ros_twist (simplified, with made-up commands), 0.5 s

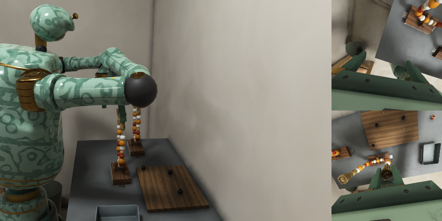R 364 -128 272, 16 -2 -99, -12 -99 0, 27. L 360 333 215, 0 -1 -100, 1 -100 1, 110. Base. Camera 123 -1173 583, 35 90 -25, 94 -35 6

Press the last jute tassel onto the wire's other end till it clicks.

right_twist: {linear: {x: 0.002, y: 0.000, z: -0.016}, angular: {x: 0.00, y: 0.00, z: 0.00}}
right_gripper: {position: 0.000}
left_twist: {linear: {x: 0.000, y: 0.000, z: 0.000}, angular: {x: 0.00, y: 0.00, z: 0.00}}
left_gripper: {position: 0.110}
cmd_vel: {linear: {x: 0.000, y: 0.000}, angular: {z: 0.000}}
